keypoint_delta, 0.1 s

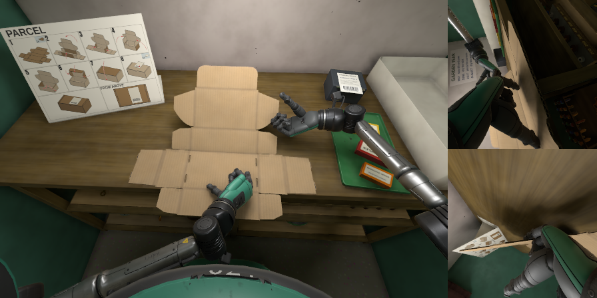R 145 427 453, -90 -38 22, -36 93 9, 69, tips 15 -12 123, 15 100 125, 6 44 74, -10 40 66, -21 39 60. L 15 531 264, -29 55 78, -94 -1 -35, 73, tips 15 13 123, 14 -106 123, 6 -44 75, -10 -40 66, -21 -39 60. Base. Head 3 50. Camera 541, 0 81 58, 100 0 0

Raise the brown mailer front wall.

R498503489501501500503491504t500500500i500491502m500500501r500500501l500500500 L499509499512501502484505491t508498501i513511504m500500501r500500500l500500500 B500500500
